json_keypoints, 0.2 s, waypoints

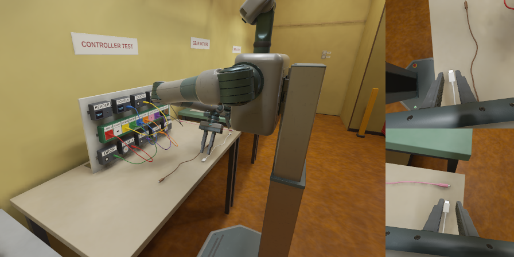R 302 -507 60, -1 -50 -86, -100 1 1, 30. L 304 -56 57, 0 50 -87, 100 0 0, 29. Base. Camera -108 846 564, 45 -82 -35, -88 -48 1
{"right": {"points": [302.8, -446.6, 163.3, 326.9, -507.3, 59.6, 276.5, -507.0, 59.9]}, "left": {"points": [303.3, -116.4, 161.3, 328.4, -56.5, 57.4, 278.9, -56.3, 57.3]}, "base": [0.0, 0.0, 0.000]}

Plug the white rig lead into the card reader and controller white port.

{"right": {"points": [304.8, -444.1, 150.4, 329.3, -504.7, 46.7, 278.9, -504.4, 46.8]}, "left": {"points": [305.4, -115.4, 149.7, 329.9, -55.3, 45.8, 280.4, -55.5, 45.8]}, "base": [0.0, 0.1, 0.000]}
